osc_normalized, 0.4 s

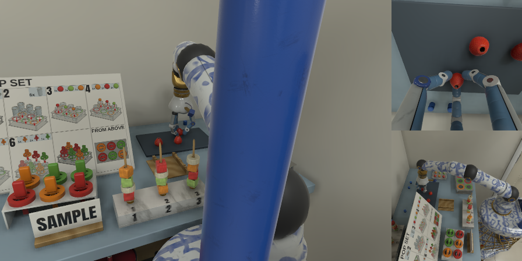R 690 -117 28, 7 -1 -100, 48 88 3, 24, tips 0 -19 147, 17 10 147, -19 11 147. Base. Camera -178 248 438, 82 -41 -40, -43 -90 5

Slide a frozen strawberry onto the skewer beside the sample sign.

[-0.019, 0.008, 0.450, 0.000, 0.000, 0.000, 0.87, 0.000, 0.000, 0.000, 0.000, 0.000, 0.000, 0.000, 0.000, 0.000, 0.000, 0.000, 0.000]
